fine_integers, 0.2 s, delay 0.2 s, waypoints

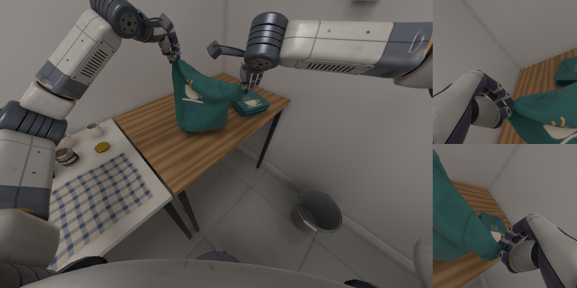R 612 -57 279, 27 -1 -96, 96 -5 27, 0, tips 17 43 122, 22 58 125, 4 56 125, -13 52 122, -28 54 109. L 701 195 334, 38 -9 -92, -89 22 -40, 0, tips 16 -43 123, 22 -56 126, 3 -55 124, -13 -50 122, -28 -52 109. Base. Head 4 48. Camera 128 5 515, 67 5 -74, 7 -100 0
61169,-5739,27892,21292,20198,2837,0,1701,4322,12210,2166,5806,12524,447,5601,12458,-1260,5190,12153,-2767,5428,10896,70058,19524,33443,-17583,22477,-4640,0,1597,-4319,12260,2210,-5610,12561,340,-5453,12432,-1254,-4998,12196,-2770,-5177,10940,0,0,0,691,8389

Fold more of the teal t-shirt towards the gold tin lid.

61229,-5697,27950,21294,20190,2808,100,1709,5494,11710,2010,4765,12108,395,5309,12348,-1261,5183,12154,-2762,5424,10897,70142,19552,33498,-17578,22441,-4698,0,1707,-5669,11729,2047,-4443,12110,411,-5146,12276,-1254,-4991,12197,-2763,-5172,10941,-3,2,-3,689,8389
